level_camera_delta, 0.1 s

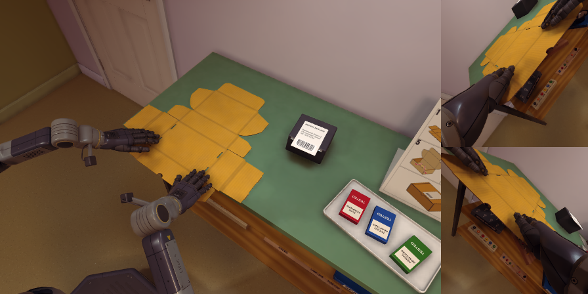R -134 801 388, 4 99 10, 41 -11 91, 31, tips 56 104 75, 28 145 95, 4 155 100, -18 145 97, -39 120 89. L -328 800 566, 9 99 5, -86 11 -49, 30, tips 55 -104 74, 27 -144 97, 4 -154 101, -17 -144 98, -40 -121 88. Base. Camera 1598, -3 80 60, 100 3 0

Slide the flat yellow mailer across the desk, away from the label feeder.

R483504481497502502485i499501498m501489511r500499501l500503496 L483506485497502504485t500500500i500500500m501513513r501501500l500498497 B500500500
